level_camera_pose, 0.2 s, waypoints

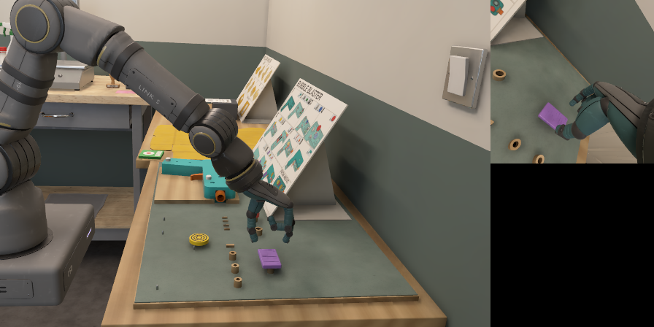R 64 367 738, 0 100 0, 100 0 7, 28, tips 13 11 104, 13 67 106, 6 37 63. Base. Camera 442, 2 30 95, 100 -5 0
R516592434500600500600500507028t500500500i500500500m500500500 B500500500

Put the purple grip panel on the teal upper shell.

R516599435500600500599500511028t501500500
